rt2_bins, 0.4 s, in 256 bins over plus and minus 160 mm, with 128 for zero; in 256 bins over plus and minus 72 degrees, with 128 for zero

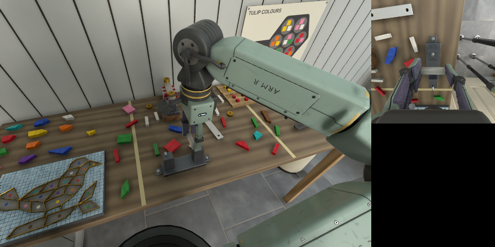R 516 -136 130, 0 0 -100, -100 0 0, 49. Base. Camera 234 -24 487, 67 -21 -71, -30 -95 0

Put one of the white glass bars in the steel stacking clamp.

0 128 129 110 128 128 128 163 128 128 128
